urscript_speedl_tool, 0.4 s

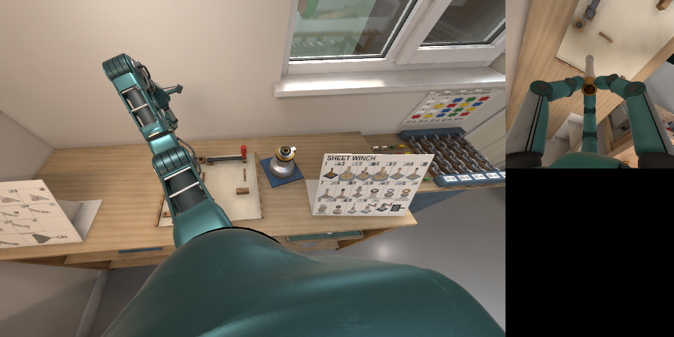R -324 445 497, 1 100 -3, 11 -3 -99, 16, tips 0 -18 152, 14 8 152, -12 7 151. Base. Camera 768, 0 83 56, 100 0 0

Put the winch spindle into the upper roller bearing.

speedl(in_tool([0.000, 0.000, 0.000, 0.00, 0.00, 0.00]), a=5)
rq_move(253)
set_thumb([0.000, 0.000, 0.000])
set_index([0.000, 0.000, 0.000])
set_middle([0.000, 0.000, 0.000])
set_base([0.000, 0.000, -0.066])
